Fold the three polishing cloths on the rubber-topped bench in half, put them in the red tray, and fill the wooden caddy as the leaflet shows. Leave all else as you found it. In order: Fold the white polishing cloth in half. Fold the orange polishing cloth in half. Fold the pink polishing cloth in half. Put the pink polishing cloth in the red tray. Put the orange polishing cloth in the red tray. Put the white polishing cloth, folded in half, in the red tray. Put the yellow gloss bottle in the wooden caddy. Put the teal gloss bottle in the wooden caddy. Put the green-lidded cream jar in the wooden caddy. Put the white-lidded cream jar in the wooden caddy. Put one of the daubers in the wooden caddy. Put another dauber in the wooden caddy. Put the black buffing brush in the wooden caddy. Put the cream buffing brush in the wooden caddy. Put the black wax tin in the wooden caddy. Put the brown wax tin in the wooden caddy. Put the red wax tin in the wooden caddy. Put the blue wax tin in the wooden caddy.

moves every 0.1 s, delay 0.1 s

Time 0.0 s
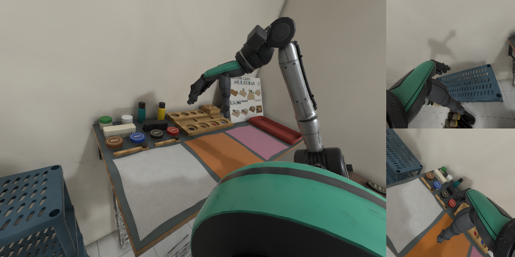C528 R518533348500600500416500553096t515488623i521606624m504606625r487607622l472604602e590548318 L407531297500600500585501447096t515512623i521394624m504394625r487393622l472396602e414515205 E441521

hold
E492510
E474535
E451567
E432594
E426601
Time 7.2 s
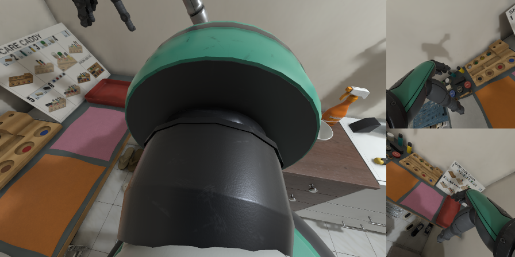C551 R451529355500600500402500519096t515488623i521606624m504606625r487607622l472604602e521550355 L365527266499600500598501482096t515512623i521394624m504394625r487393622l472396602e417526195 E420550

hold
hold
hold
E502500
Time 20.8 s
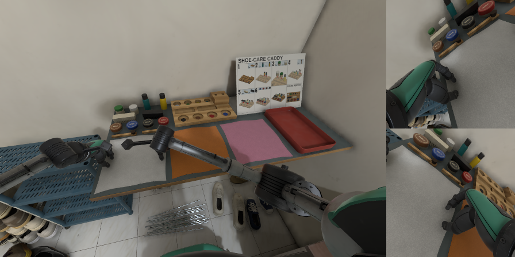C544 R468626344495600499481500598037t515519624i524561625m506580625r490540567l479539560e555591290 L415626334505600502520501402028t515474625i524442626m507422625r490459566l479461560e378564234 E488542

Rt500501500i500495500 Lt500493499i500506499m499500500
R500503500i500495500 Lt500498499i500506499
Ri500495500m500501500 Li500506499
Ri500495500
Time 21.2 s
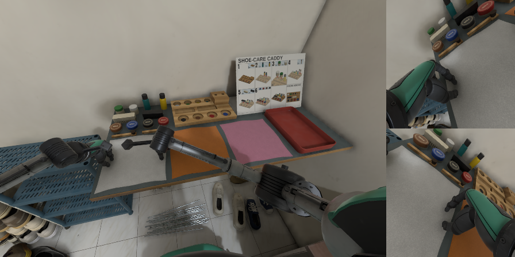C544 R468626344495600500481499598033t515519624i524556625m506579625r490540567l479539560e555591290 L415626334505600501520500402023t515473625i524449625m506422625r490459566l479461560e378564234 E488542

Ri500495500 Li500504500
Ri500494499 Lt501491498i499501499m500503500r500500499
Ri500494499 Lt502476493i497508496m500511498r500500497l500500498
Rt501516497i498494497m500493499r500500498l500500498 Lt504463484i495514492m500518495l500500497
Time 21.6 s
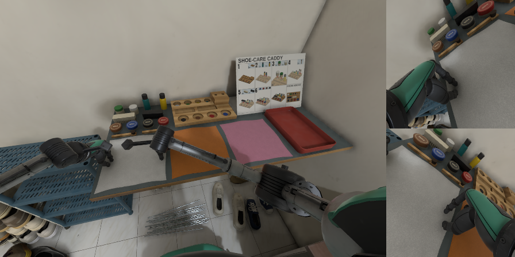C544 R468626344495600499481500598030t515519624i524549625m506580625r490540567l479539560e555591290 L415626334505600502519501402016t515469624i523454624m506422625r490459566l479461560e378564234 E488542

Rt502531491i496489494m500486497r500500497l501500497 Lt504466483i495514492m499520494r500500497l501500497
Rt504542484i494485492m499480495 Li494516491r500500497l501499497
Rt504531486i495487494m499482495r500500497l501501497 Lt503516507i502497502m500493505r500500503l500500502
Rt505525488i494485492m499488496r500500497 Lt502515508m501496505
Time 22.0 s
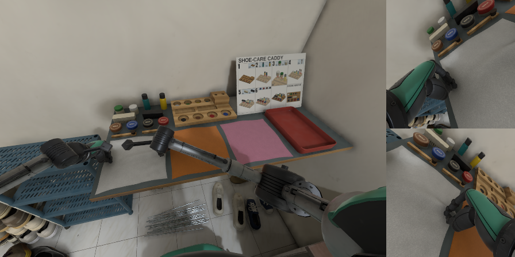C544 R468626343495600499481500598000t513548617i523543623m506562621r490540563l479539557e555591289 L415627334505600501520500402000t512449617i522458622m505439621r491460562l479461556e378564234 E488542

Rt502483508i501504502m501506505r500500503l500500503 Lt503512507i502495502m501498504
Rt503493505i500499500m501502503r500500503l500499503 Lt503504504m501500503
Rt505509497i497493496m500494499r500501500l500500501 Lm500502502
Rt508528484i494485491m499485494r500500497l500500497 Lt502498501m500503501
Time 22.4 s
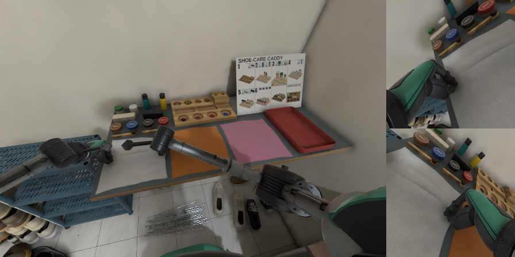C544 R468626343495600499481500598000t512544620i523543623m506562623r490540565l479539559e555591290 L415626334505600502520501402000t513459624i524453625m506439625r490460566l479461559e378564234 E488542

R500500500t507526485i494487492 L500500500t502496501m500504501
Rt507523487i495489494r500500497l501500498 L500501500t502494500i500498501m500504500
Rr500500497l501501498 Lt502494500m500505500
Rl501501498 Lm500506499
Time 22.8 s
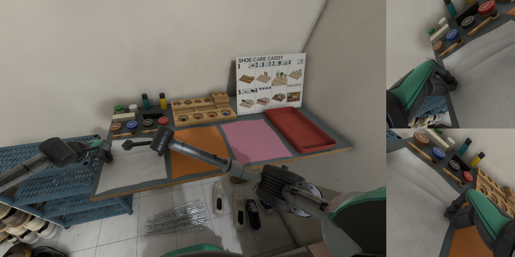C544 R468626343495600499481500598000t512548619i521541622m505560622r491540561l479540555e555591289 L414626334505600502520501402000t514456625i525450626m506442626r490460566l479461559e378564234 E488542

Rt507523487i495488493m500487495r500500497l500500498
Rl500500498 Lt501497499m500506499
Rr499501498l500500498
Rm501487494r499501498l500501498 Lt502488496i498507498m500505498r500500499
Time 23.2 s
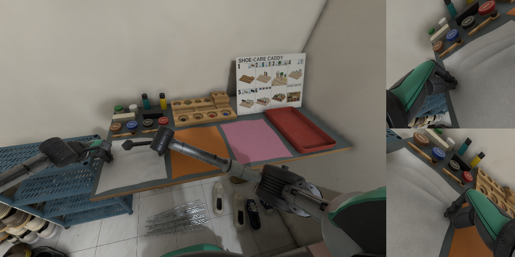C544 R468626343495600499481500598000t512548619i522540622m504560623r490540558l479540553e555591289 L414626334505600502520501402000t514455625i525449626m506445626r490460566l479461559e378564234 E488542

Lt504473488i495514494m499511493r500500497l500499498
Rr500501499l500501499 Lt506460478i493520490m498518489l501500497
Rt507524486r500502499l500501499 Lt507460477i493520490m498519489r500500497l501500497
Li494520490m498519489r500500497l501499497
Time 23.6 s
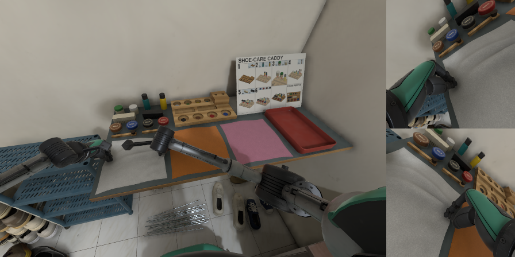C544 R468626343495600499481500598000t513548619i522540622m506560623r490542556l478541551e555591289 L414626334505600502520501402000t514450623i524452625m506445625r491460563l479461557e378564234 E488542

Ll500500498
Lr499500497l500500498
Lr499500497l500500498
Ll500499498
Lr500499497l500499498
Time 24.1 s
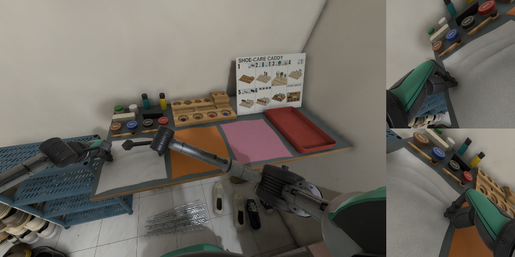C544 R468626343495600499481500598000t513548619i522540622m506560623r490543556l478542551e555591289 L415626334505600502520501402000t514449623i524453625m506445625r490460559l479460553e378564234 E488542

hold
Ll500499499
Lr500499499l500499499
Ll500499499
Lr500499499
Lr500499499
Lr500499499
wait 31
R500499500t507522488i495490494 L501500498t506465479i494517491m499518489
R500497499t504508497i500502500m500498499r500499502l500499501 L501498498t503483492i498503498m500505496r500501502l500501501
